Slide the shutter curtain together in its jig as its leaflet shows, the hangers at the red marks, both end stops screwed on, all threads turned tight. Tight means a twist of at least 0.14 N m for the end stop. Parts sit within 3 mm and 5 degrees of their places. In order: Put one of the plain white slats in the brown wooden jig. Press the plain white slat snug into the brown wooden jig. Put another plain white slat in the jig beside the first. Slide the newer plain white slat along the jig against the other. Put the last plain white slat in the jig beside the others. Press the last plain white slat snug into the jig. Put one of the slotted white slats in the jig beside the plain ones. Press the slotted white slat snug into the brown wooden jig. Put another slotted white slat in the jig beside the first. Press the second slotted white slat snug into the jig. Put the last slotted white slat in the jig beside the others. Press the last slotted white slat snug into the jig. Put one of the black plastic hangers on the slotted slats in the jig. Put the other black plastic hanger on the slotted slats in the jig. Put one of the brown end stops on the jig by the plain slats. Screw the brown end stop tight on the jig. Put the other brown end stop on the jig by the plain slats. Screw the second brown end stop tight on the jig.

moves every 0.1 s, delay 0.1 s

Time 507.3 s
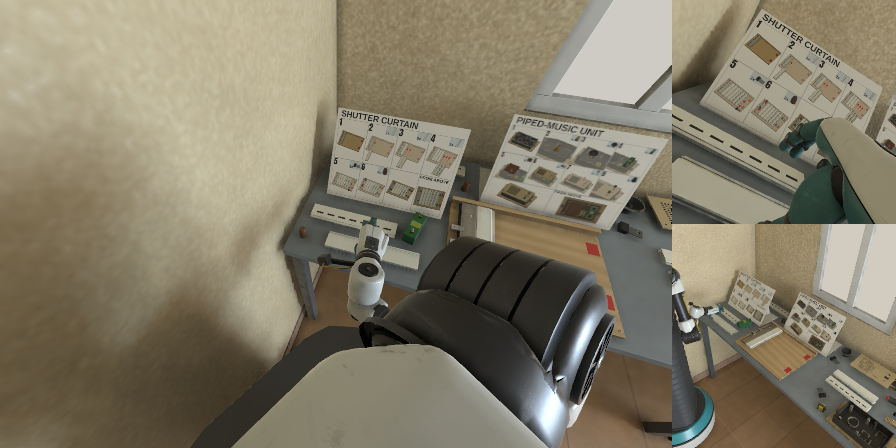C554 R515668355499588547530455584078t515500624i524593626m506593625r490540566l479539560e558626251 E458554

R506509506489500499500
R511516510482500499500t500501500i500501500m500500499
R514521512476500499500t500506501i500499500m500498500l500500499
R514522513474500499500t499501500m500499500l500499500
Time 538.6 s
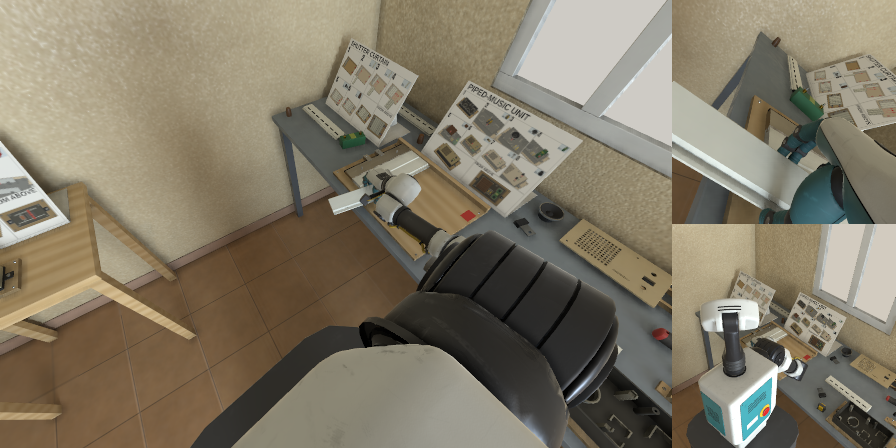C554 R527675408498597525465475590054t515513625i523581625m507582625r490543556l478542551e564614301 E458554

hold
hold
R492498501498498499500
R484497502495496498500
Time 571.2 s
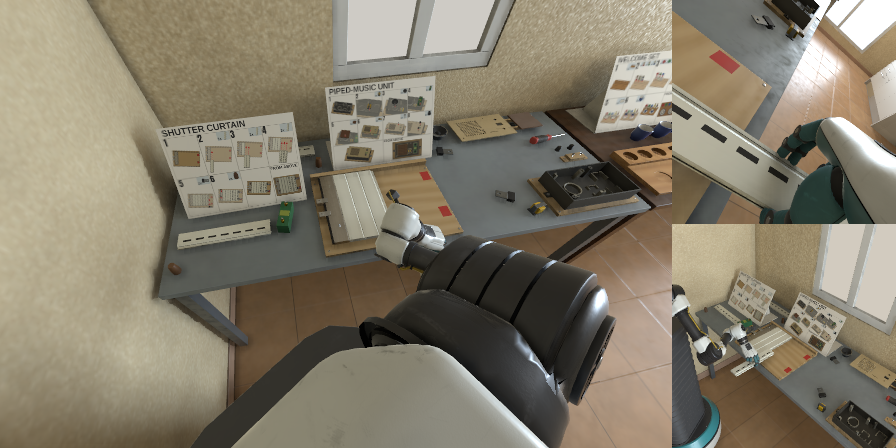C554 R559676353503600502598497519053t515513624i523582626m506582626r490543556l478542551e580610284 E458554

R499503479499500500500
R499505466498500499500
R499506459498500499500
R499509464498500499500
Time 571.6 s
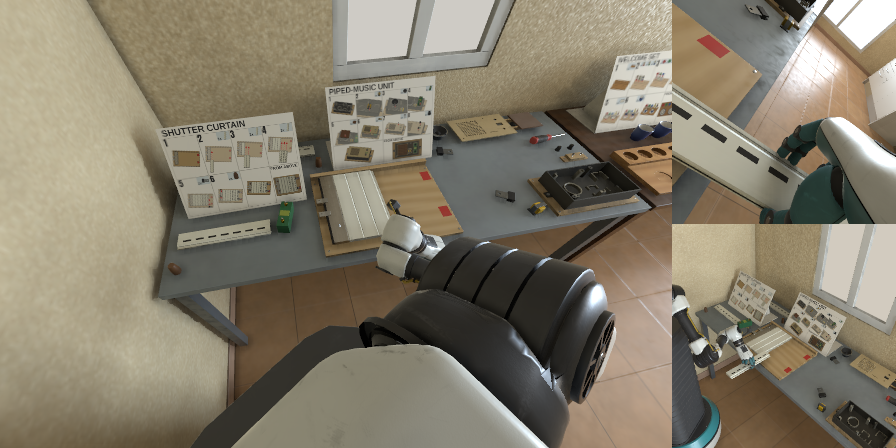C554 R559678341504600500598496519053t515513624i523582626m506582626r490543556l478542551e581611275 E458554

R498511477
R497513491
R497512500
R497508505
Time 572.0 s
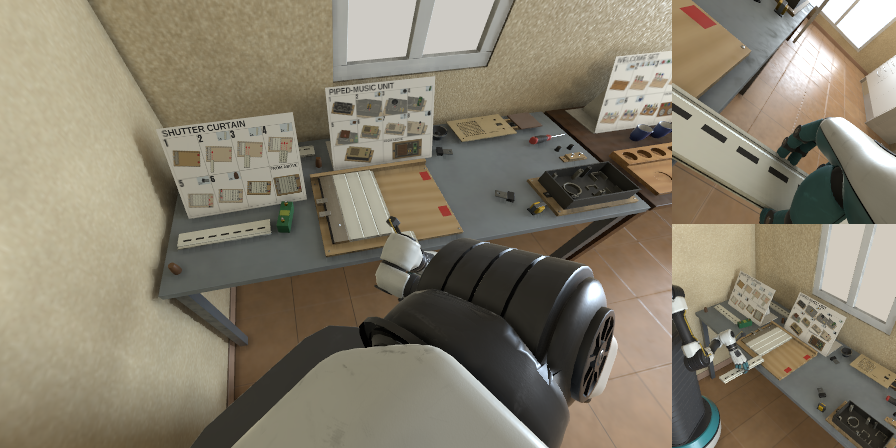C554 R559683335504600499598496519053t515513624i523582626m506582626r490543556l478542551e579614269 E458554

R497502507
R497499508
R498498507
R498499505
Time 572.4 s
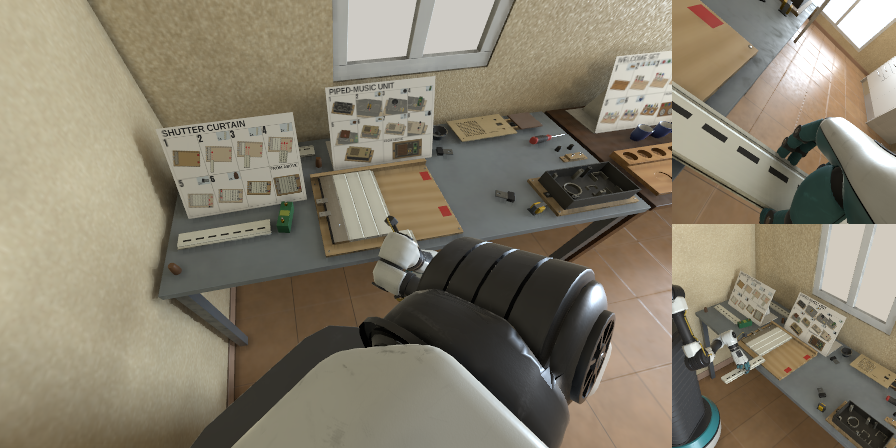C554 R558685338504600499598496519053t514513624i523582626m506582626r490543556l478542551e576616270 E458554

hold
hold
hold
R497498508t502526495i500487498m500487497
R495498517i500486498
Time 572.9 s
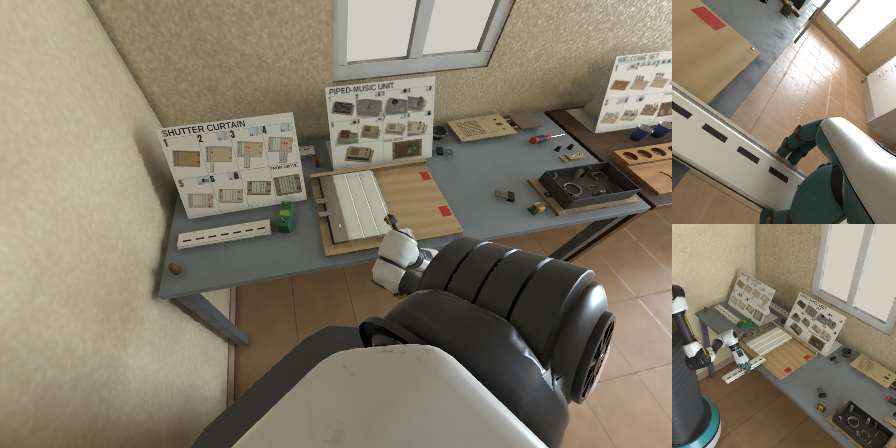C554 R558685339504600499598496519053t514513624i523582626m506582626r490543556l478542551e576616270 E458554

R492498529t502527495
R491498536501500500500m499487497
R490498540
R490498540
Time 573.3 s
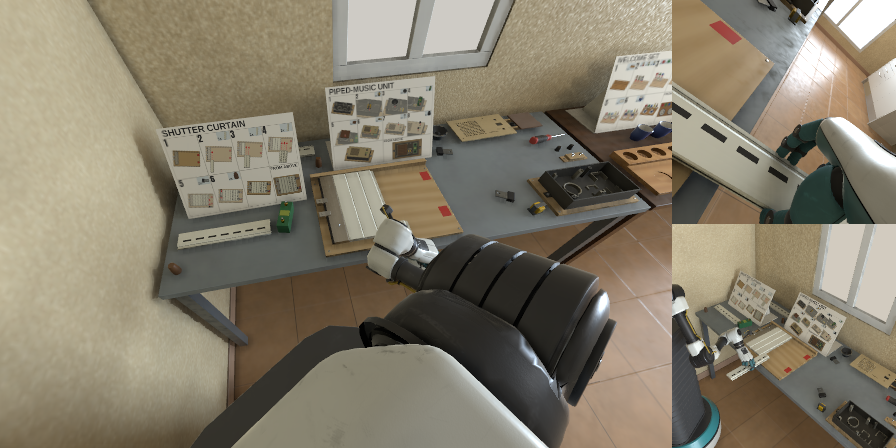C554 R555685351504600500598496519053t514513624i524581625m506582625r490543556l478542551e569620280 E458554

R490498540501499500500
R490498538
R492498532
R493498523501500501500
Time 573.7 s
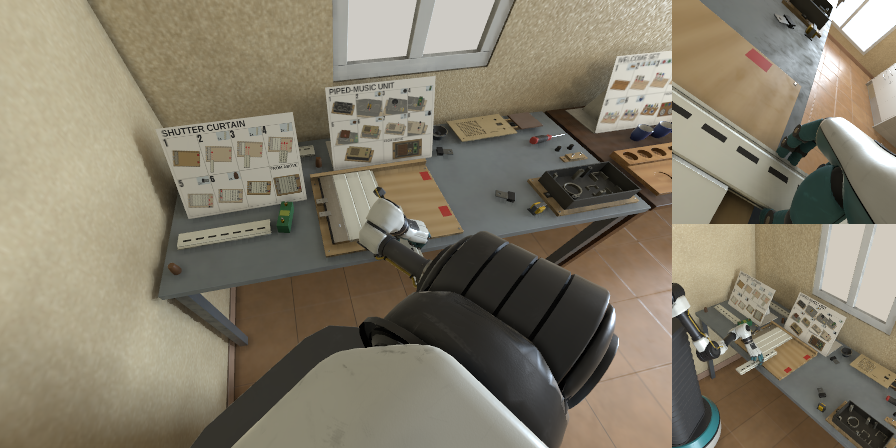C554 R552685367503600500598497520053t515513624i524581625m506581625r490543556l478542551e559622291 E458554

R496498512
Rt502520497i499490499m500490498
Rt500507500i500496500m500497500
Rt500499500i500501500m500501500
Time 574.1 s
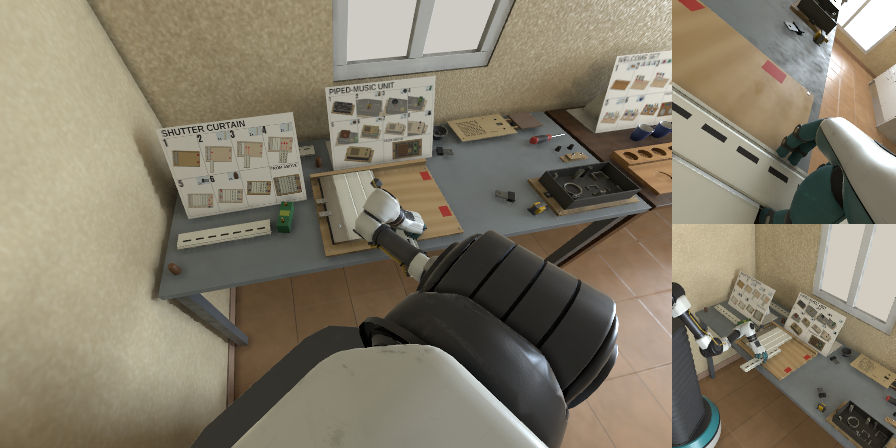C554 R551685372503600501598497519053t515513624i524582625m506582625r490543556l478542551e557622293 E458554

Rt500497500i500503500m500503500
Rt500495500i500504500m500504500
Rt500490500i500509500m500509500r500500503l501498502
Rt500493500i500506500m500506500r500499504l501497503
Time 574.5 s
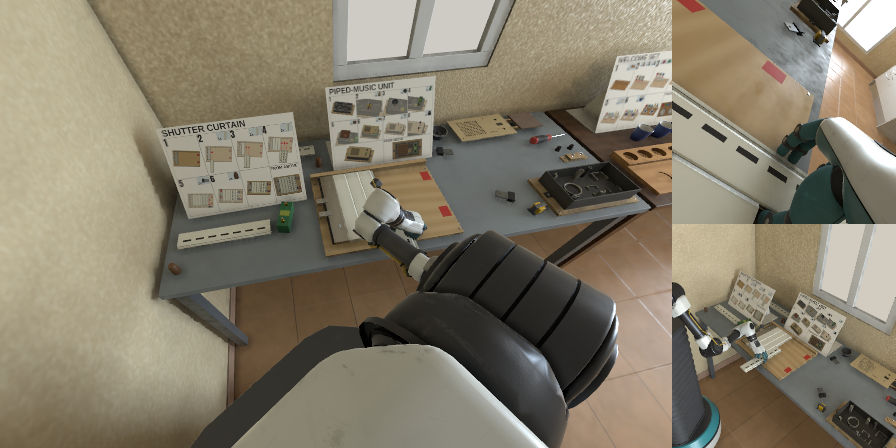C554 R551684372503600501598497520060t515510625i524585626m506585626r490543556l478542551e557622293 E458554

Rm500503500r500498507l500498505
R500497500i499499500r500499504
R499490499m500499500r500500504l500500502
R500482498501499500500r500500502l501500502
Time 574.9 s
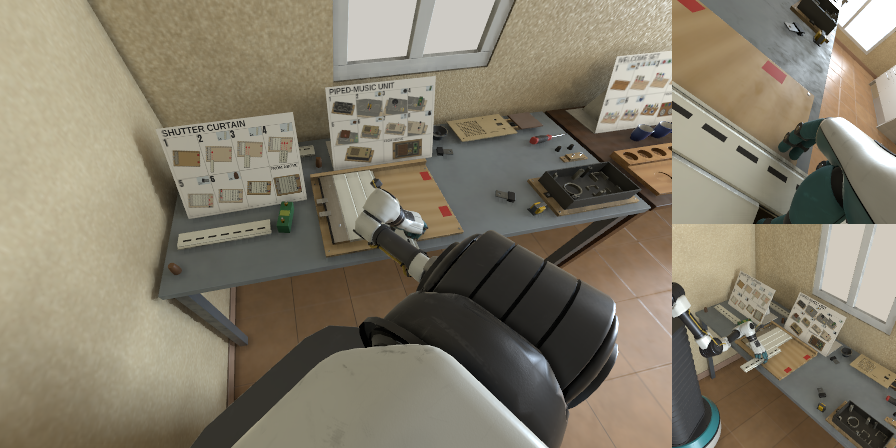C554 R551684372503600501598497520073t515503625i524591626m506591626r490541562l478539556e557622293 E458554

R504481491504494500500r500500502
R507485481506489501500r500500502l501500502
R511490471510483501500
R513494466512479501500r500499501l500500501
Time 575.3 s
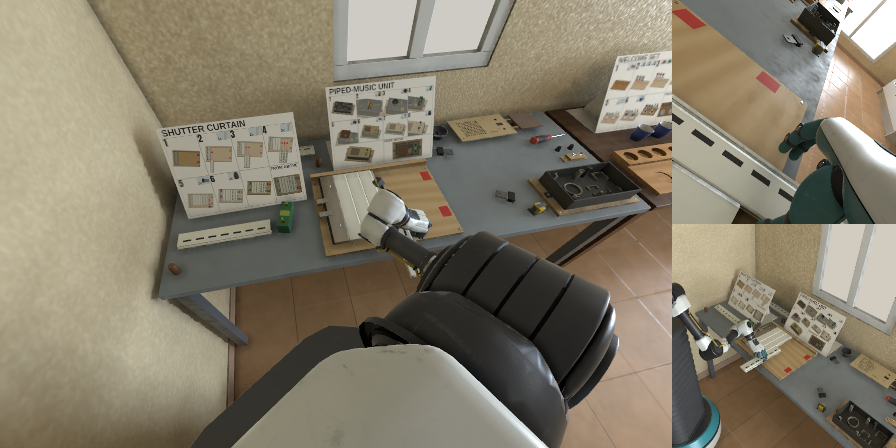C554 R553678368502600506596497527072t515503625i523590626m506590626r490541565l479539558e567618288 E458554

R514496461514476500500l500500501
R514496459515475499500
R514496460516475498500
R514497461516476497500
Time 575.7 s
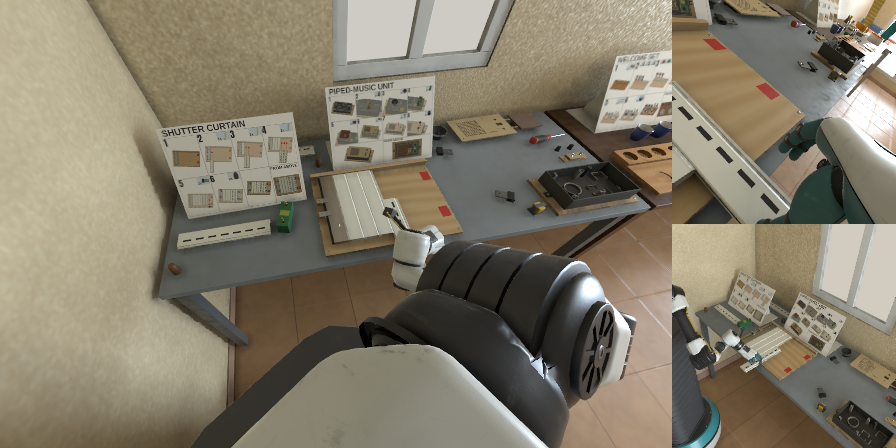C554 R559676352497596528580486558072t515503625i523590626m506590626r490540566l479539559e592600268 E458554

R513498463515478496500
R511501469513482496500
R507509480509488497500
R503517491504494499500
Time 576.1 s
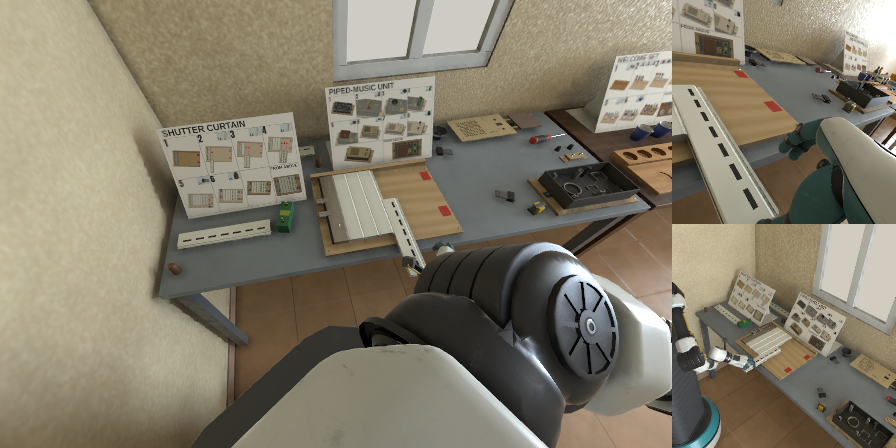C554 R563675340492590543561471573072t515503625i523590626m506590626r490540566l479539560e597591259 E458554

R498514504501498500500
R496507514
R494501522
R494499526
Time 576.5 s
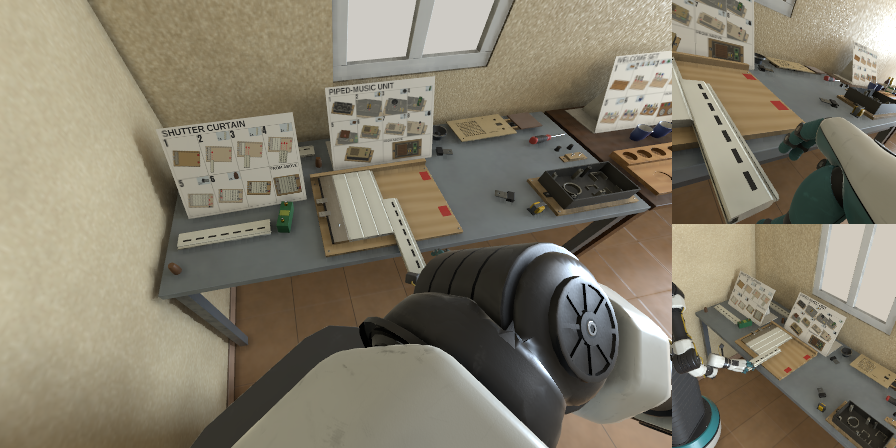C554 R564681341490588546557467575072t515503625i523590626m506590626r490540566l479539560e594595256 E458554

R492498532
R490498539
R489498542
R489498543
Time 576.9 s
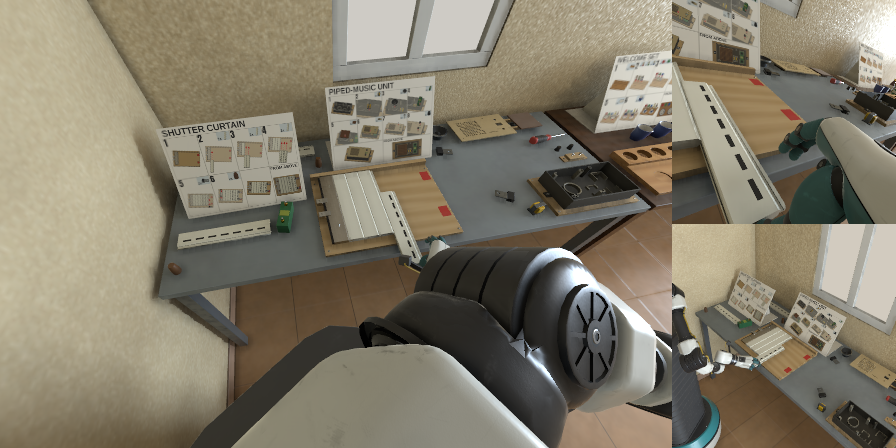C554 R560681356490588546557467575072t515503625i523590626m506590626r490540566l479539560e591601267 E458554

R490498542
R489498543
R490498537
R491498530
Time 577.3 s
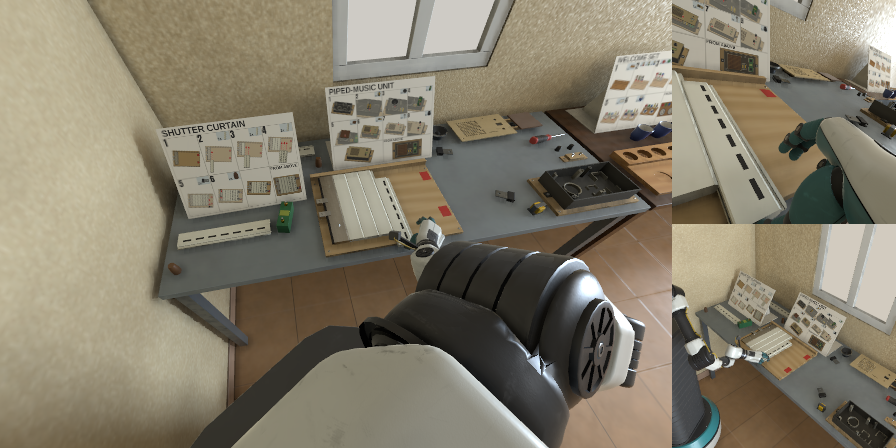C554 R557681373490588546557468575072t515503625i523590626m506590626r490540566l479539560e584608275 E458554

R493498521
R494498515
R496499507
hold
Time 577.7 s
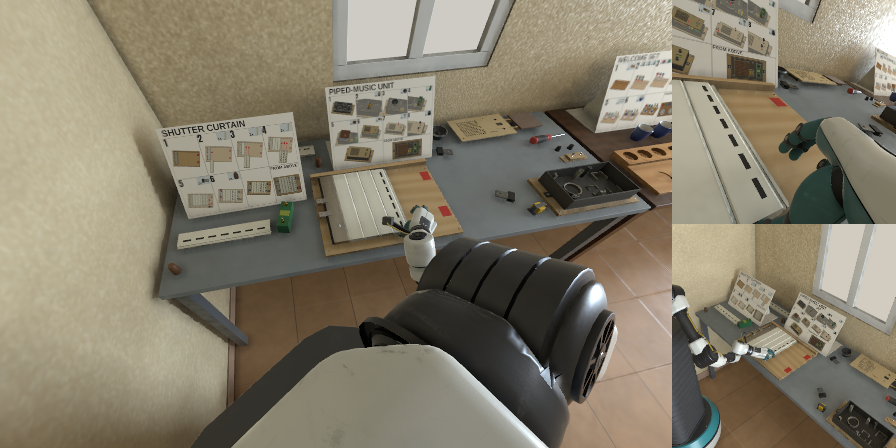C554 R555681380490588546557467575072t515503625i523590626m506590626r490540566l479539560e581610278 E458554

Rt501502500
Rt502502500
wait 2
R500492494
R501483489t503502500
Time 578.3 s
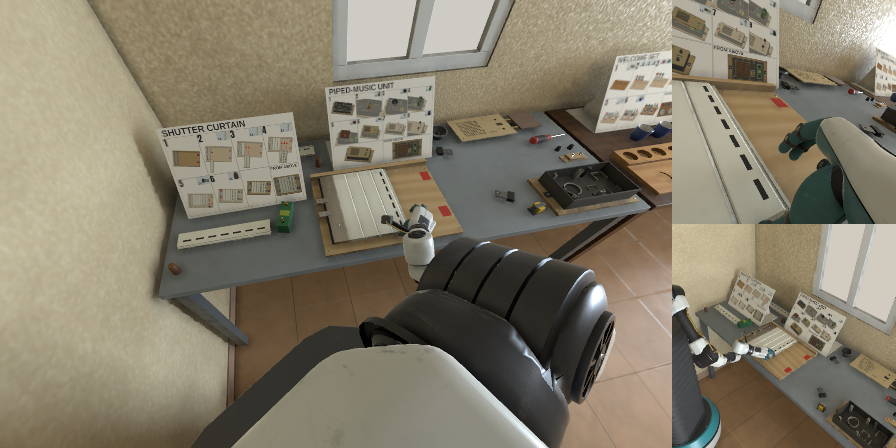C554 R554681381490588546557467575073t514502624i523590626m506590626r490540566l479539560e581611279 E458554

R500472490500499499500t501501500
R498467494500497498500t500497500i500503500m500503500
R493475498500495497500t499496500
R490486500500493496500
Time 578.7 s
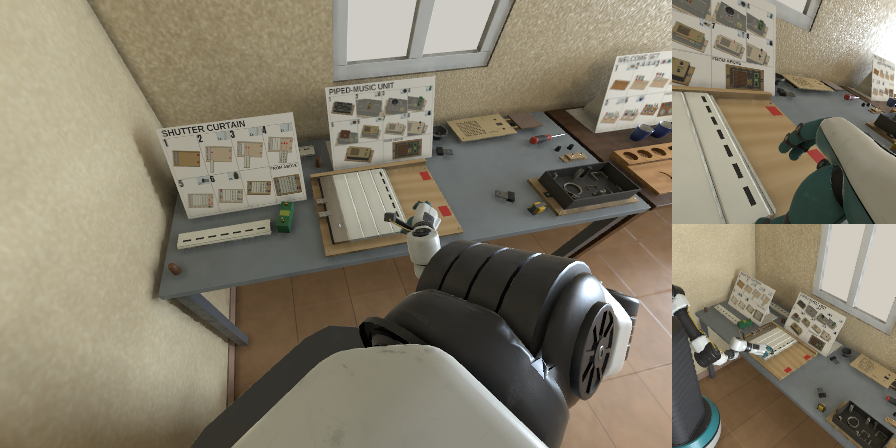C554 R555671377490588546555467576072t516503624i523591626m506591626r490540566l479539560e589601281 E458554

R489492502500492495500
R489493502500491494500
R489494501500491495500
R489494501500490495500
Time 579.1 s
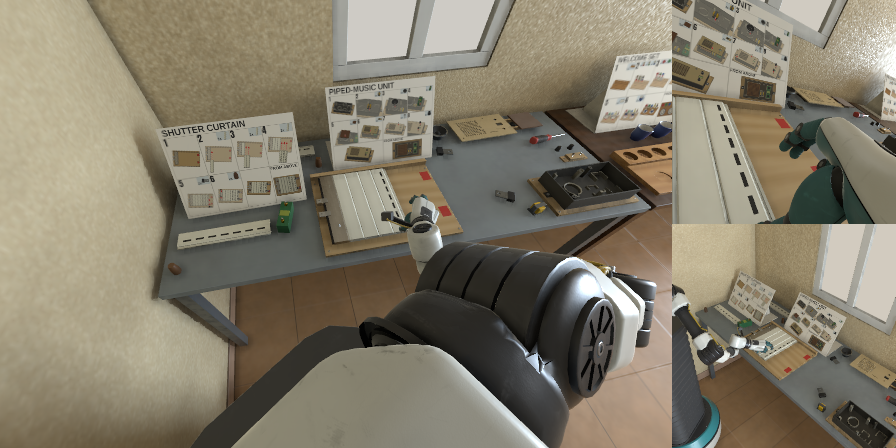C554 R551667378491589545544463582078t515500624i523593626m506593626r490540566l479539560e591597283 E458554

R488494501500490494500
R488493502500490494500
R488494502500490494500
R487494502500489494500
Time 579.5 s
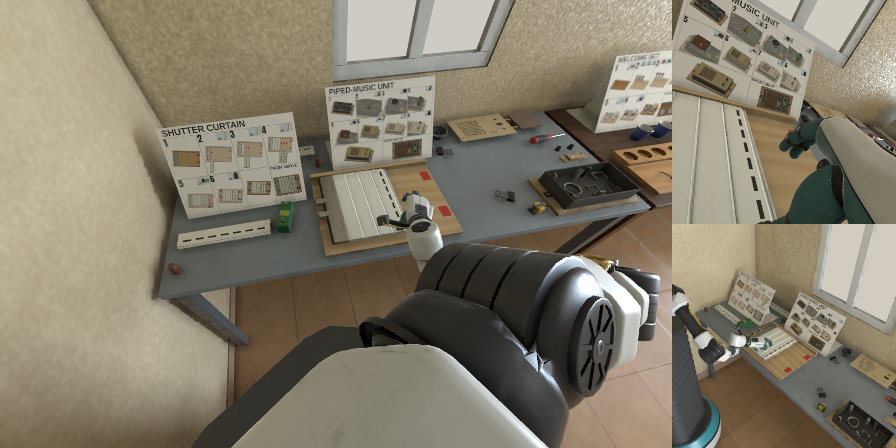C554 R546665378492590543527460588078t515500624i523593626m506593626r490540566l479539560e592594285 E458554

R487494501500489495500
R488494501500490495500
R489495501500490495500
R488495502500491495500
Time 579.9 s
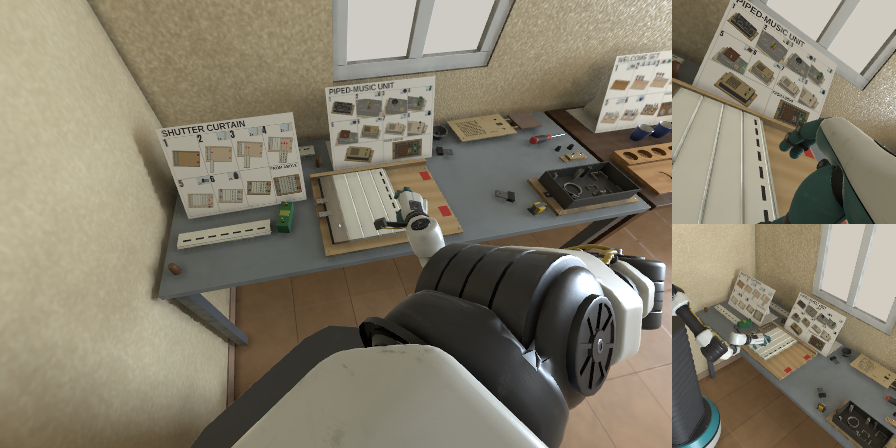C554 R542663379493590542511459590078t515500624i523593626m506593626r490540566l479539560e593592288 E458554

R489496502499491495500
R488496501499491495500
R488496501500489495500
R487496502500489495500
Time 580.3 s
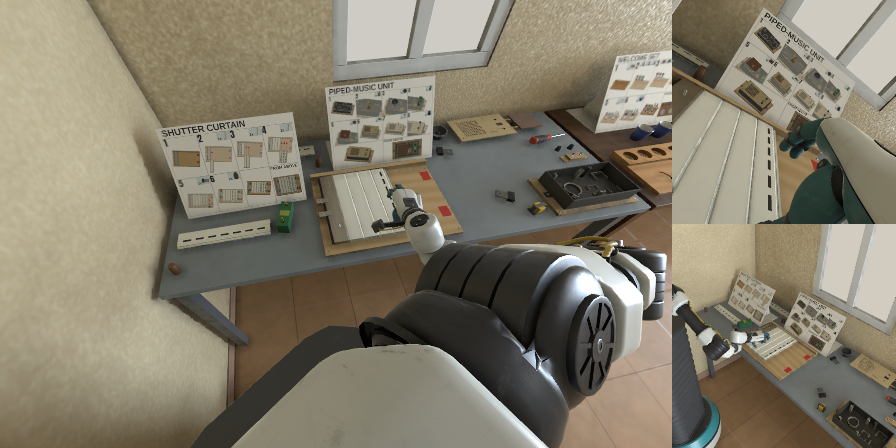C554 R538662379494591541498459591078t515500624i523593626m506593626r490540566l479539560e593590290 E458554

R492497501500493496500
hold
R498499500
hold
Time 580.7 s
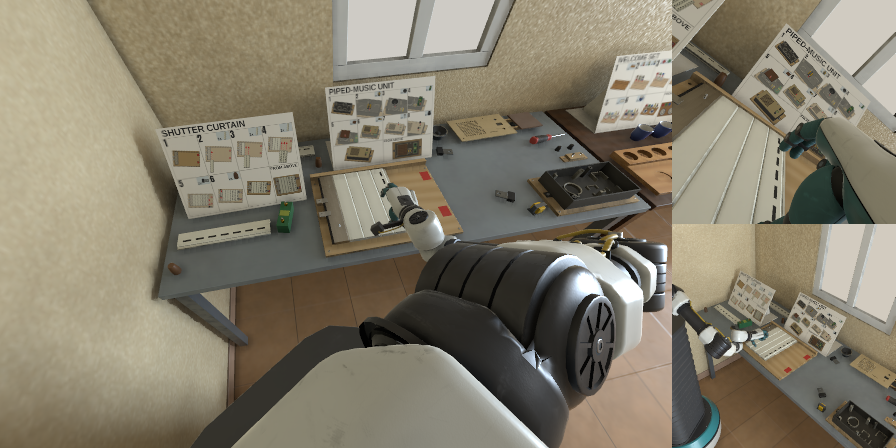C554 R535661379495591540486459590078t515500624i523593626m506593626r490540566l479539560e593589291 E458554

hold
hold
B501499505
B503498515
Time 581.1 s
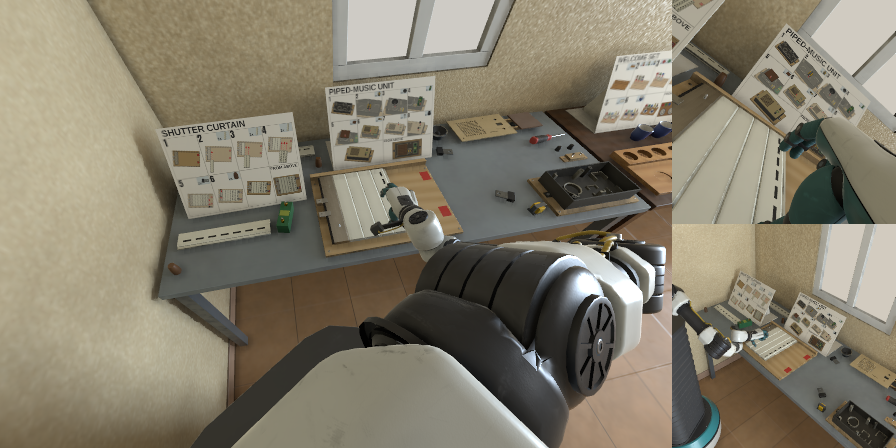C554 R535661380494591540486459590078t515500624i523593626m506593626r490540566l479539560e593589291 E458554

B506496527
B509494538
B511492547
B513491556
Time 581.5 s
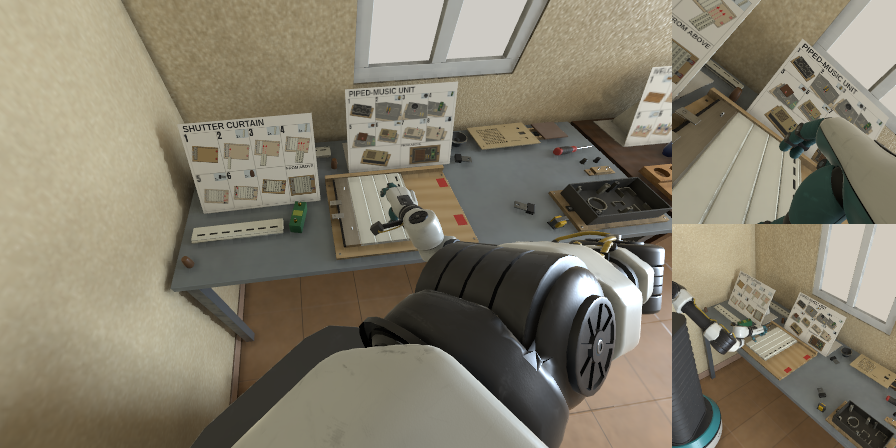C554 R535661380494591540486459590078t515500624i523593626m506593626r490540566l479539560e594590289 E458554

B515490565
B516490571
B518489577
B519488582
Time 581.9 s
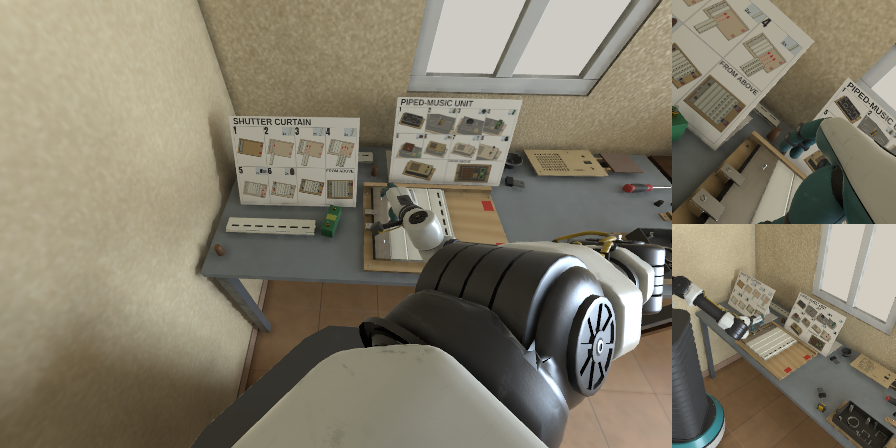C554 R535662380494591540486459590078t515500624i523593626m506593626r490540566l479539560e595590287 E458554

B519488582
B519488583
B519488582
R498498499 B519488580
